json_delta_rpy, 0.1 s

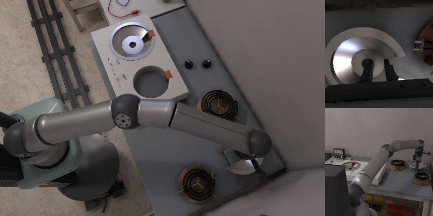R 669 -322 42, 0 0 -100, -100 -4 0, 25. Base. Camera 391 -322 868, 13 31 -94, 91 -41 -1

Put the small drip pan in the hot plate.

{"arm": {"position": {"x": -4.7, "y": 13.3, "z": 14.3}, "rotation": {"roll": 0.0, "pitch": -0.1, "yaw": 8.8}, "grip": 0.00}}
